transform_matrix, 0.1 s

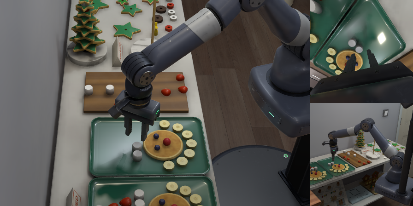R 632 105 66, 0 0 -100, 70 -71 0, 36. Base. Camera 987 1022 1081, -30 -68 -68, -93 36 5
matrix: 0.711 0.703 0.000 0.632 0.703 -0.711 -0.001 0.105 -0.001 0.001 -1.000 0.066; gripper: 0.036
base: 0.000 0.000 0.000

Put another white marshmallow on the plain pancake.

matrix: 0.711 0.703 0.000 0.632 0.703 -0.711 -0.001 0.074 -0.001 0.001 -1.000 0.078; gripper: 0.039
